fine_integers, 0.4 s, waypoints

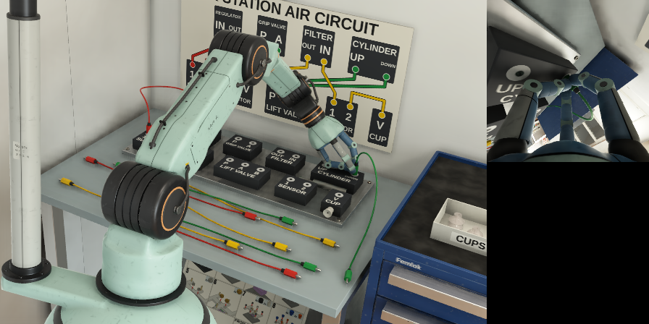R 583 -287 58, -7 -70 -71, 2 -71 70, 0, tips 0 -2 139, 10 4 144, -11 3 144. Base. Camera -994 -445 934, 84 24 -49, 30 -95 6
58310,-28714,5783,23646,-131,-860,34,0,-207,13921,1022,441,14382,-1093,294,14408,0,0,0

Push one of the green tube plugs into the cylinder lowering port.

58316,-28734,6227,23721,-119,-899,2670,0,-2188,14668,1987,1182,14670,-1974,1144,14695,-9,-5,1
